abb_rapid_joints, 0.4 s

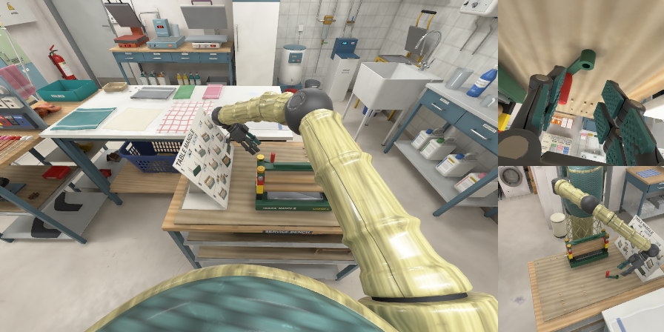R joints 102 -15 45 54 -74 -99 146, 847 111 96, 2 -71 -71, 100 3 1, 46. Torso joints 663. Base. Camera 130 15 684, 69 12 -71, 17 -98 0
MoveAbsJ [102.4,-15.3,45.2,53.9,-74.3,-99.2,146.3], vmax, fine, tool0;
g_MoveTo 46.4;
Set_torso [663.0];
Set_base [0.0,0.0,0.0];

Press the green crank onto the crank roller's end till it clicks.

MoveAbsJ [100.1,-13.1,44.1,56.0,-76.2,-96.5,147.9], vmax, fine, tool0;
Set_base [-0.1,0.0,0.0];
